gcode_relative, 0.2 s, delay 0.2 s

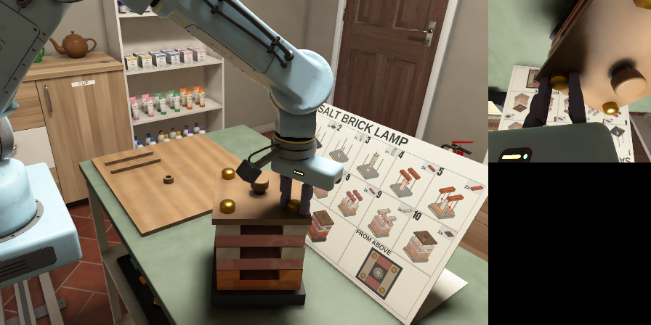R 478 -354 206, 0 0 -100, -32 95 0, 24. Base. Camera 118 -741 544, 51 73 -46, 83 -56 2

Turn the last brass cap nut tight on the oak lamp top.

G91 G1 X4.8 Y-1.0 Z-0.1 A-0.1 B-0.1 C-23.0 S0.0
